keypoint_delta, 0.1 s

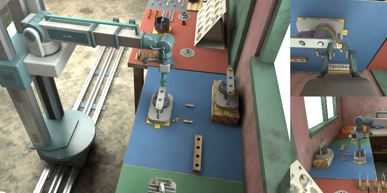R 91 999 1083, 0 100 0, 10 0 100, 34. Camera 1134, 0 72 70, 100 0 0

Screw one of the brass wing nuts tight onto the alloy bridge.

R500500501500500491501500507
